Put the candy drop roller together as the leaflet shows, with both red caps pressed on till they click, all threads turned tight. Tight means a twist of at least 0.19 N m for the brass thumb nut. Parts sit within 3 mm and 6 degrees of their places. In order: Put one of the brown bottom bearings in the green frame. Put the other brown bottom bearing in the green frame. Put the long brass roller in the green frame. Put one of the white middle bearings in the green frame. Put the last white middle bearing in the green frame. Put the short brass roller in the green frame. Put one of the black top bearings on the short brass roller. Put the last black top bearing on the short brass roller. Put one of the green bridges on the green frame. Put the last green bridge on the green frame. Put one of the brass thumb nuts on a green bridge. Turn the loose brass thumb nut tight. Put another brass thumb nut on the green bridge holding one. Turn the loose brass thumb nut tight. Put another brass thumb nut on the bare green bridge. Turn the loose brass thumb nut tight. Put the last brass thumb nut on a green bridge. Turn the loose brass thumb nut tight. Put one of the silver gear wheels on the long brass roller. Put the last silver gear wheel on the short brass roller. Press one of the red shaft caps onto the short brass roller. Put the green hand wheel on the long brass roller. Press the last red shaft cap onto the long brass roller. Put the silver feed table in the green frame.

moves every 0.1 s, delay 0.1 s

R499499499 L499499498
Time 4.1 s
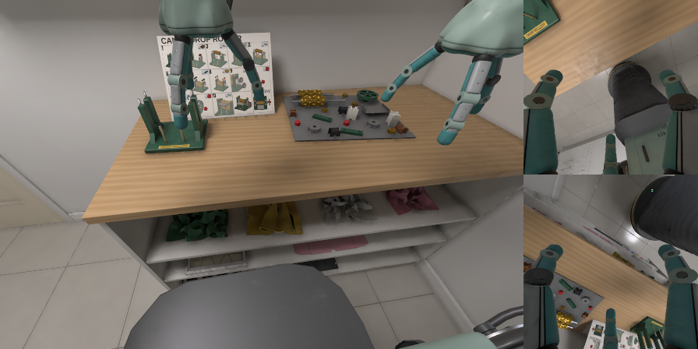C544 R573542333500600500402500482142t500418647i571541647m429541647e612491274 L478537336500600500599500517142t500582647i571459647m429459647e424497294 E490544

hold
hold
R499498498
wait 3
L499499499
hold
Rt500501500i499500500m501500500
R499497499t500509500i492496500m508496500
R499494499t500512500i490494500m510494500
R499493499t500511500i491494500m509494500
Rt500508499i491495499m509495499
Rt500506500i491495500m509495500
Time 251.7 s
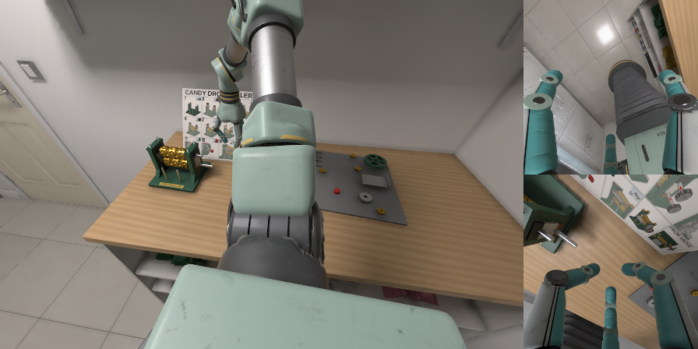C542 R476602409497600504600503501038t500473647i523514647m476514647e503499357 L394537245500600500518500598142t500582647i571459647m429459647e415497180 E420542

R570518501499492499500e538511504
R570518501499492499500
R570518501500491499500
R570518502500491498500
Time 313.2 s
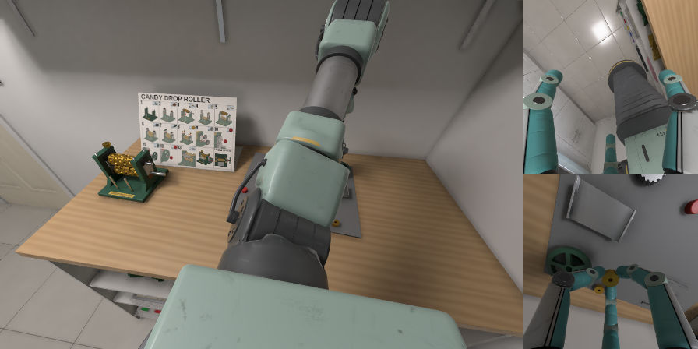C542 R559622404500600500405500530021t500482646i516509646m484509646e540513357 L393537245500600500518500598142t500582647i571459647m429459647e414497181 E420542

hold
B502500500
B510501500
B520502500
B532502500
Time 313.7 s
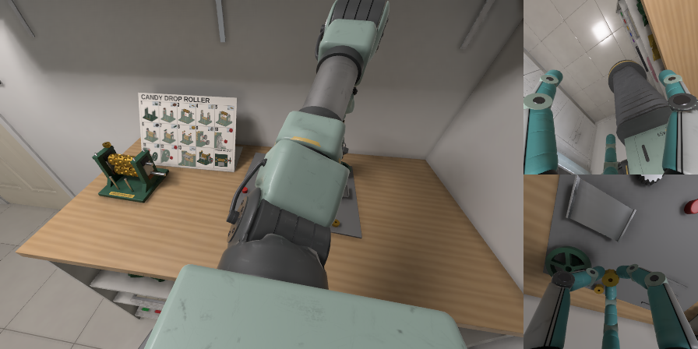C542 R558622404500600500405500530021t500482646i516509646m484509646e538513358 L393537245500600500518500598142t500582647i571459647m429459647e413497181 E420542

Ri494496497m505495497 B542503500
B550503500
B556504500
B559504501
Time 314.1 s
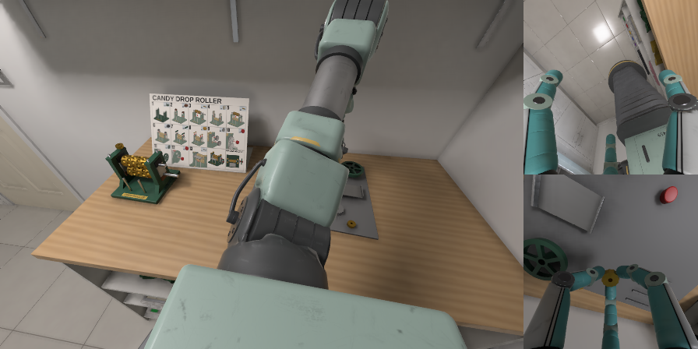C542 R558622404500600500405500530021t500482646i516509646m484509646e538513358 L393537245500600500517500598142t500582647i571459647m429459647e413497181 E420542

B561505501
B559504500
B556504500
B551503500
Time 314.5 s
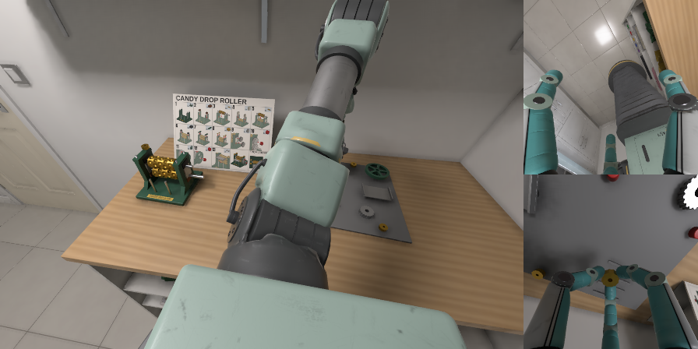C542 R559622404500600500405500530021t500482646i516509646m484509646e538513358 L393537245501600500518500598142t500582647i571459647m429459647e412497181 E420542

B543503500
B534502500
B523502500
hold
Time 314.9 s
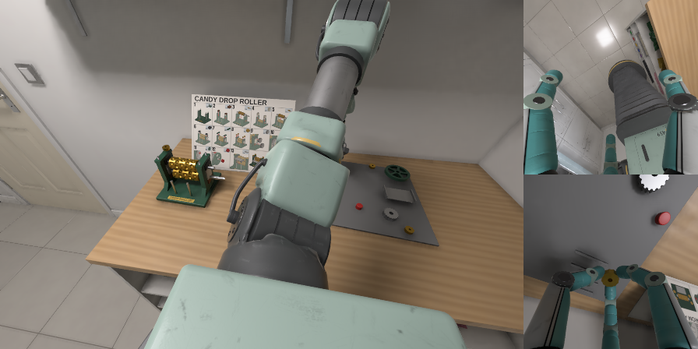C542 R560622403500600500405500530021t500481646i516509646m484509646e542513357 L394537245501600500518500598142t500582647i571459647m429459647e416497180 E420542

hold
hold
hold
hold
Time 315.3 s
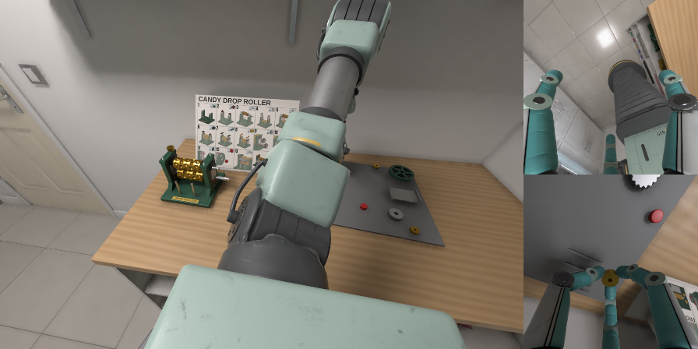C542 R560622403500600500405500530021t500481646i516509646m484509646e540513357 L394537245500600500518500598142t500582647i571459647m429459647e415497180 E420542

hold
hold
hold
hold
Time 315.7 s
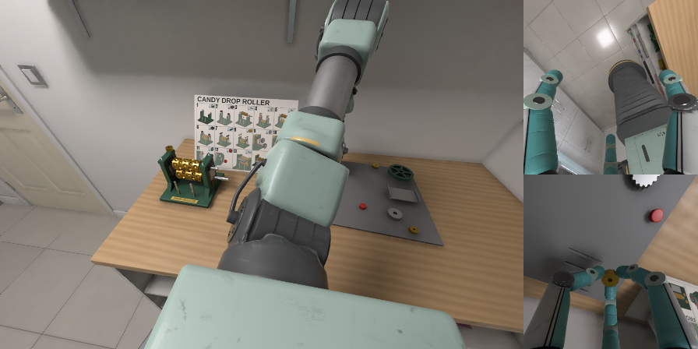C542 R559622404500600500405500530021t500481646i516509646m484509646e540513357 L393537245501600500517500598142t500582647i571459647m429459647e415497181 E420542

Ri495495497
hold
hold
hold
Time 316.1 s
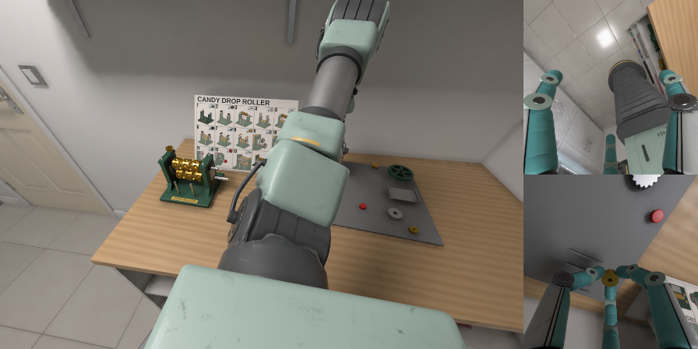C542 R559622404500600500405500530021t500481646i516508646m484509646e539513357 L393537245500600500518500598142t500582647i571459647m429459647e414497180 E420542

R498486498
R494475498500498500500
R485466497500488500500
R474467496500474500500
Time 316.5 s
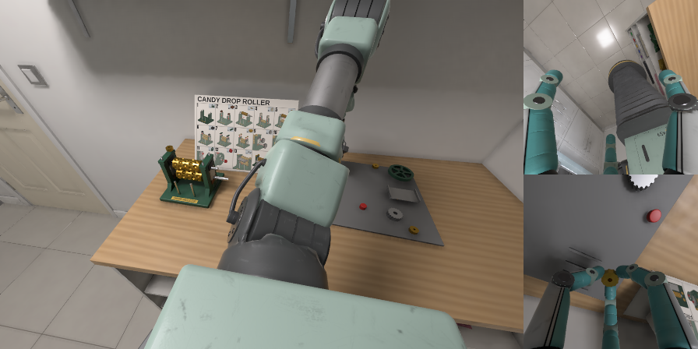C542 R558619403500600500405500530021t500481646i516508646m484509646e539511356 L393537245500600500518500598142t500582647i571459647m429459647e414497180 E420542

R460473495500459500500
R450480494500449500500
R443485493500443501500
R440487493500440501500
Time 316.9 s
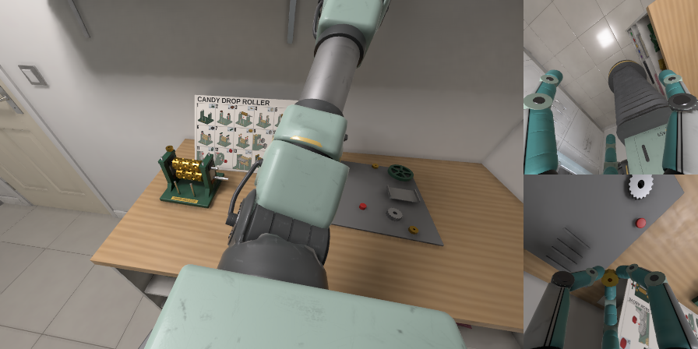C542 R547611403500600500400500494021t500481646i516508646m484509646e535502353 L393537245500600500518500598142t500582647i571459647m429459647e414497181 E420542

R439487493500440501500
R439487493500440500500e490491497
R438487492500440500500
R438487492500440500500
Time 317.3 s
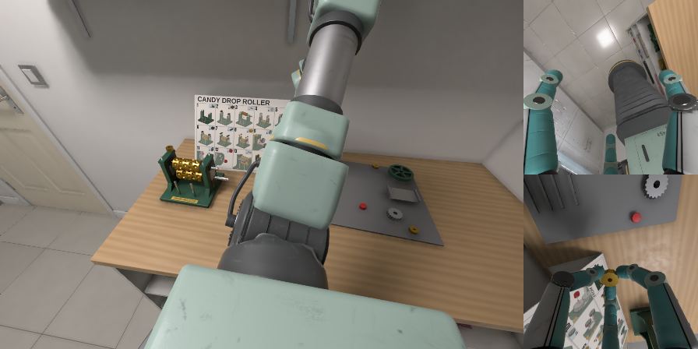C542 R528607400500600500426500433021t500481646i516508646m484509646e532498350 L393537245500600500518500598142t500582647i571459647m429459647e415497181 E420542

R438487492500440501500
R438487493500440501500
R439487493500440501500
R439488493500440500500
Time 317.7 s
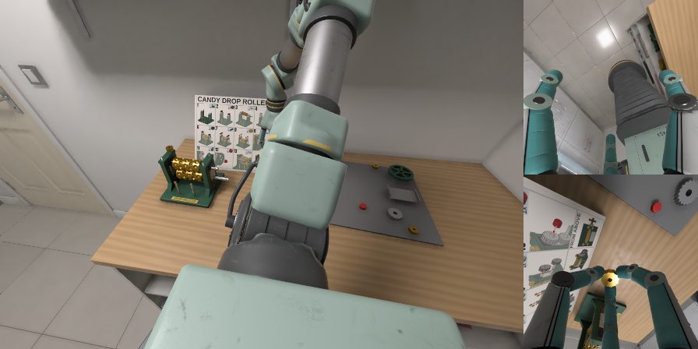C542 R508603398500600500484500401021t500481646i516508646m484509646e528496350 L393537245500600500518500598142t500582647i571459647m429459647e415497181 E420542

R439488492500440500500
R438487492500440500500
R438487492500440501500
R438487493499440501500
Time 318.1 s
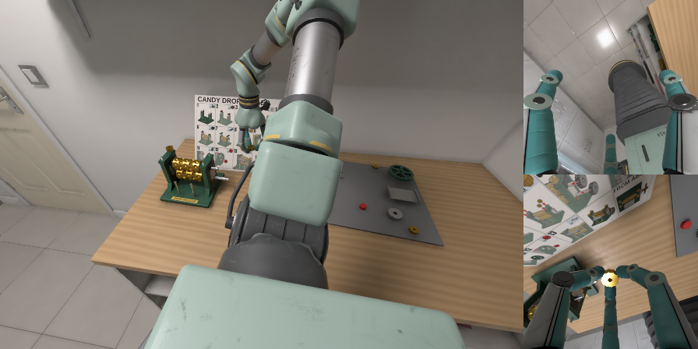C542 R488600396501600500549500413021t500481646i516508646m484509646e523497353 L394537245500600500518500598142t500582647i571459647m429459647e415497181 E420542

R439487493499440501500
R439488493500440501500
R439488492500440501500
R438488492500440501500
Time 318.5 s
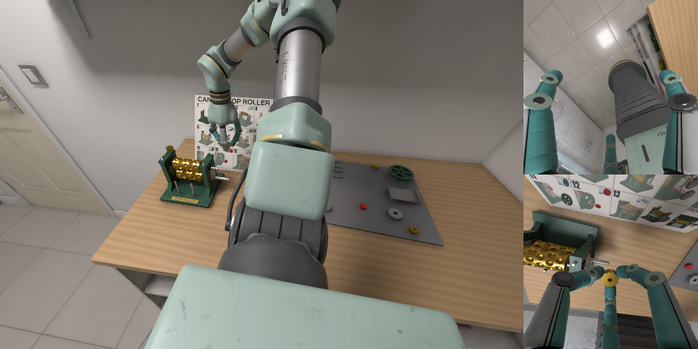C542 R467596394501600499593499462021t500481646i516508646m484509646e516501357 L394537245500600500518500598142t500582647i571459647m429459647e415497181 E420542

R438487492500440501500i495497498
R438487492500440501500
R439487492500440501500
R439488492500439501500
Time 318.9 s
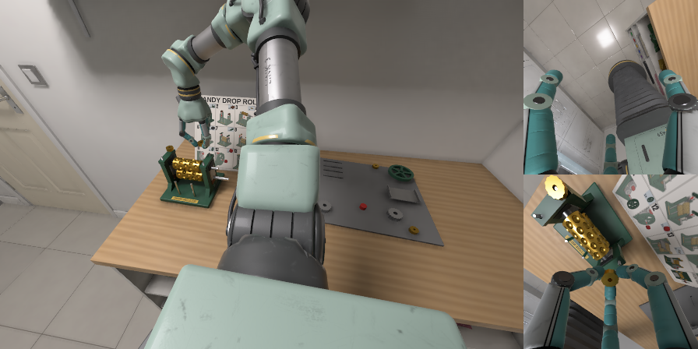C542 R447592392501600499596500528021t500481646i516508646m484509646e504505361 L394537245500600500518500598142t500582647i571459647m429459647e415497180 E420542

R440488492500439501500
R442491492500440501500
R449498493500446501500
R457507494499454501500
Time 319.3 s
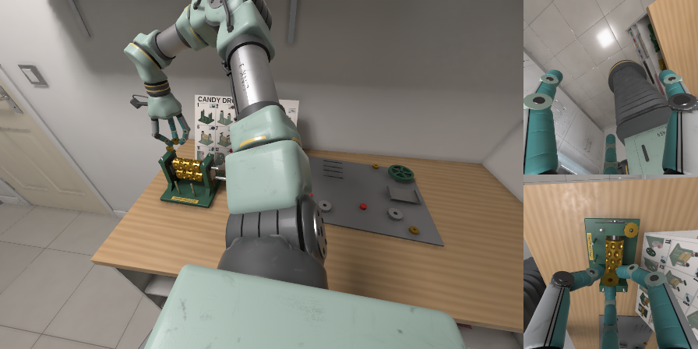C542 R428589390501600500558500582021t500481646i516508646m484509646e488508361 L394537245500600500518500598142t500582647i571459647m429459647e415497180 E420542

R470517495499469501500
R482524497
R493519498
R498511498
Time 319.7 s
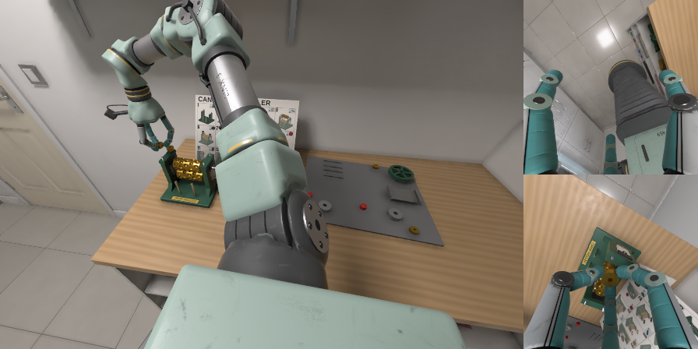C542 R416594389501600499520501598021t500481646i516508646m484509646e477513360 L394537245500600500517500598142t500582647i571459647m429459647e416497180 E420542

R501502498
hold
hold
L501499498
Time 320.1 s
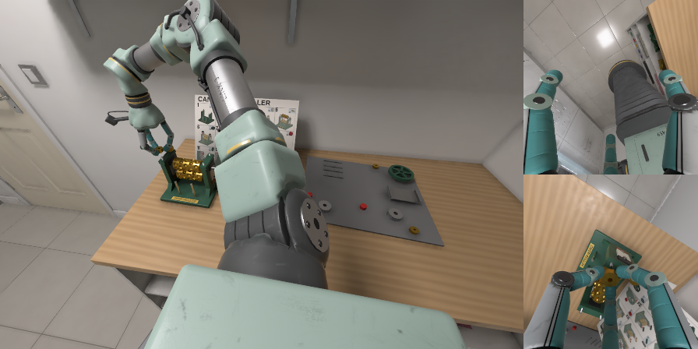C542 R415597389500600499519501598021t500481646i516508646m484509646e476515361 L394537245500600500518500598142t500582647i571459647m429459647e415497180 E420542

hold
hold
R500506499501500501500
R499513499501499501500
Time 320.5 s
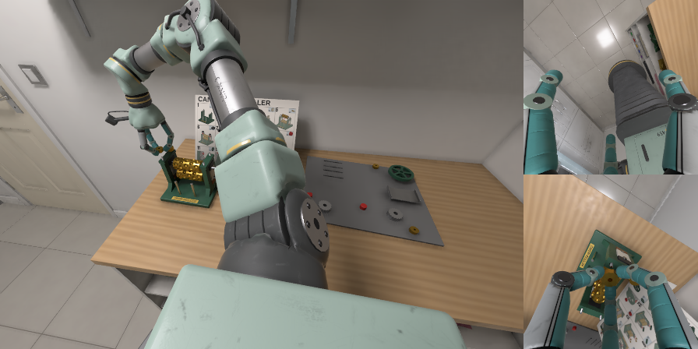C542 R415597389500600499519501598021t500481646i516508646m484509646e476515361 L394537245500600500518500598142t500582647i571459647m429459647e415497180 E420542

R499514499
hold
hold
hold
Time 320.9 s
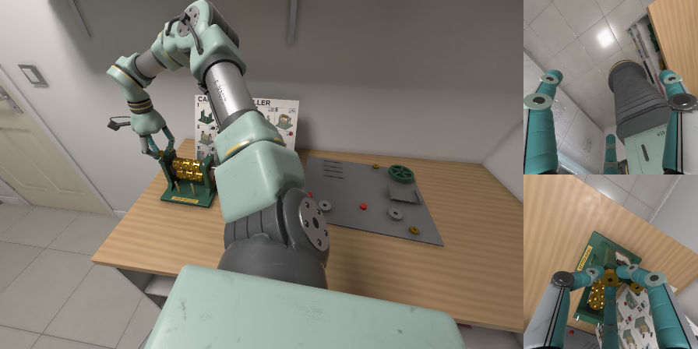C542 R414601389500600500518501598021t500481646i516508646m484509646e475517362 L394537245500600500518500598142t500582647i571459647m429459647e415497180 E420542

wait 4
R502499498
R502501498
R502504498
R502505498
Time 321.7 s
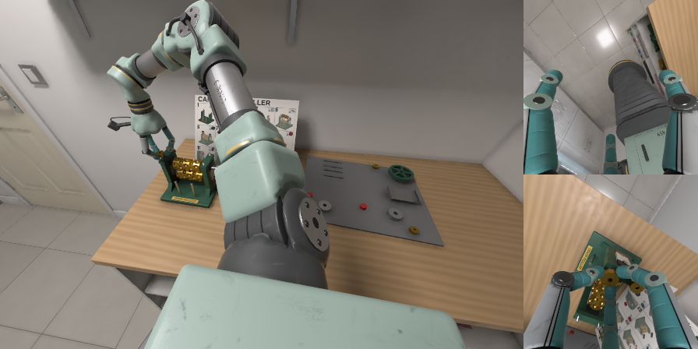C542 R414601389499600499518501598021t500481646i516508646m484509646e476517362 L394537245500600500518500598142t500582647i571459647m429459647e415497180 E420542

R502506498
hold
hold
hold
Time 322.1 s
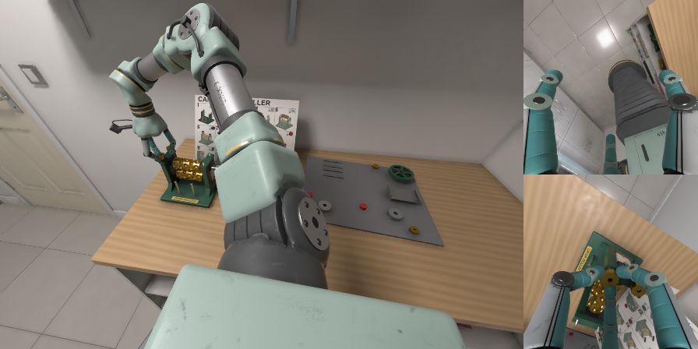C542 R414604389499600500518501598021t500481646i516509646m484509646e476518362 L394537245500600500518500598142t500582647i571459647m429459647e415497180 E420542

hold
hold
Ri495495497m504495497
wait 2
R501499498t500509496i490493495m508493496
R501500498500504500500t500512495i487491493m512491494
R501500498500523500500t500512494i487491492m512491493
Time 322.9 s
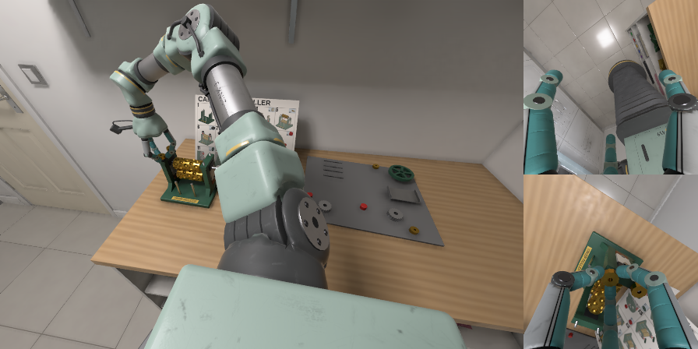C542 R414604389499600500519501598020t500482646i516508646m484508645e476518362 L394537245500600500518500598142t500582647i571459647m429459647e415497180 E420542

R502499498500546499500
R501499498500564499500m511490493
R501499498500572499500
R501499499500574500500
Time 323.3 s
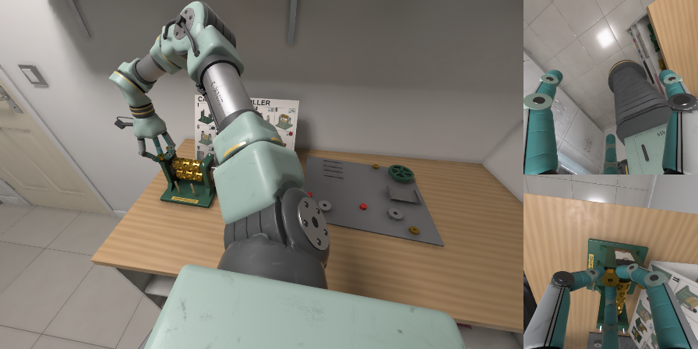C542 R414604389500600499561500579019t500482645i516508645m485509645e474517361 L394537245500600500518500598142t500582647i571459647m429459647e415497180 E420542

R501499499500574500500
R501499499500574500500
R501499499500574499500
R501499499500575499500
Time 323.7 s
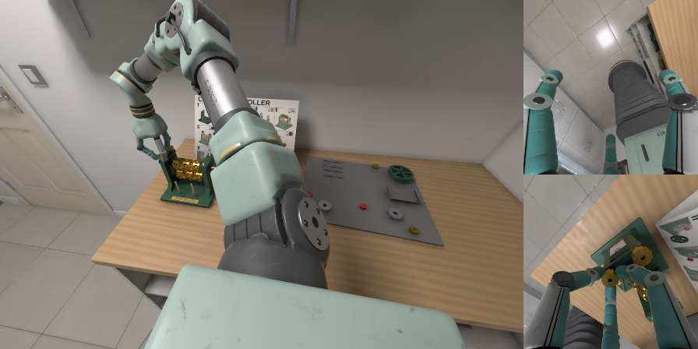C542 R414604389500600499600500509019t500482645i516508645m485509645e472515359 L394537245500600500518500598142t500582647i571459647m429459647e415497180 E420542

R501499499500575499500
R501499499500575500500
R501499499500574500500e488497492
R501499499500574500500e490499494
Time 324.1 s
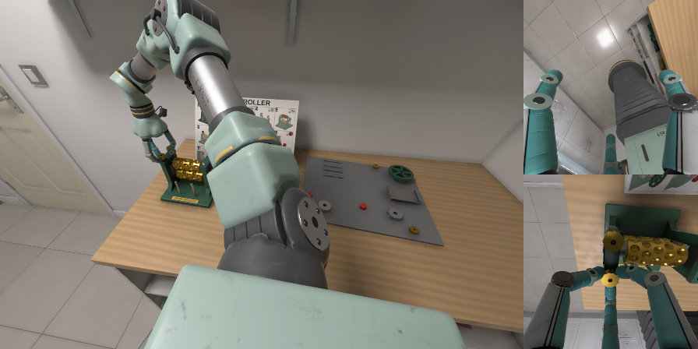C542 R414604389500600499574499432019t500482645i516508645m485509645e468512356 L394537246500600500518500598142t500582647i571459647m429459647e415497181 E420542

R501499499500574499500e493502497
R501499499500575499500e496504500
R501499499500575499500e496503500
R501499499500575500500e497503501
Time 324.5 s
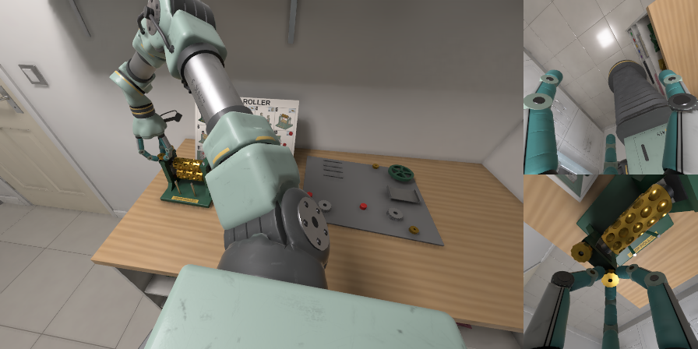C542 R414604389500600499501499400019t500482645i516508645m485509645e467511355 L394537246500600500518500598142t500582647i571459647m429459647e415497181 E420542

R501499499500575500500e497503501
R501499499500575500500e496503500
R501499499499574500500i487492493m510489493e496503500
R501499499499574500500e497504501
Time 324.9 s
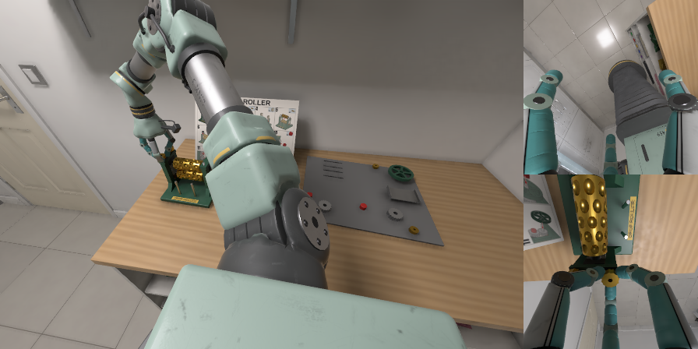C542 R414604389499600499427499432019t500482645i516508645m485509645e467511355 L394537246500600500518500598142t500582647i571459647m429459647e415497181 E420542

R501499499499574500500
R502499499500575499500e490500494
R502499499500575499500
R502499498500575499500
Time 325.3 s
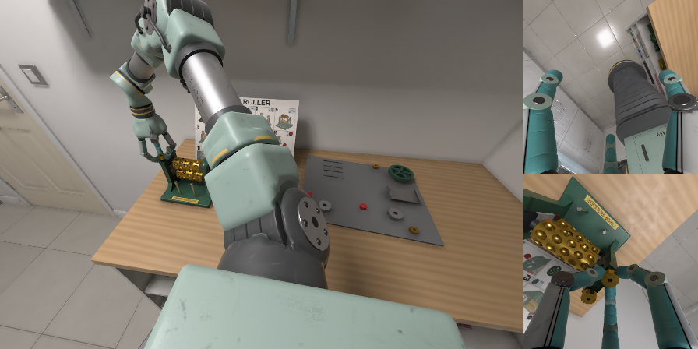C542 R414604389499600499400499508020t500482645i515508645m484508645e466511354 L394537246500600500518500598142t500582647i571459647m429459647e415497181 E420542

R501499498500571500500
R501498498500552500500
hold
hold
